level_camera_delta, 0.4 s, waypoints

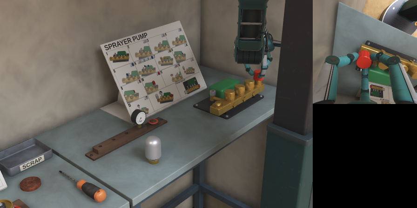R 378 610 1515, -1 100 0, -80 -1 -59, 31, tips 0 -27 151, 19 11 151, -20 11 151. Base. Camera 707, -1 44 90, 100 3 0

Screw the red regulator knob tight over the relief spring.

R500499502499609499485t500520491i478487487m524486486 B500500500
